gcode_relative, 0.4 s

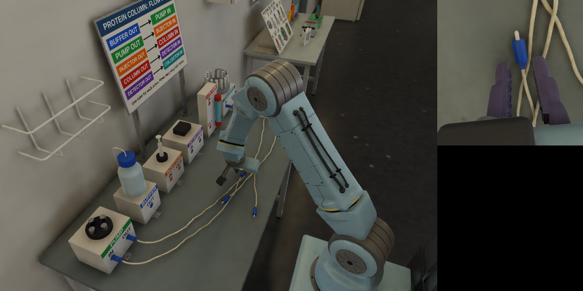R 453 -266 34, 0 -36 -93, -100 0 1, 21. Base. Camera 192 492 821, 31 -70 -64, -92 -39 -2

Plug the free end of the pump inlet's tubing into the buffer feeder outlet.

G91 G1 X-2.3 Y-3.0 Z-15.6 A0.0 B0.0 C0.5 S0.0
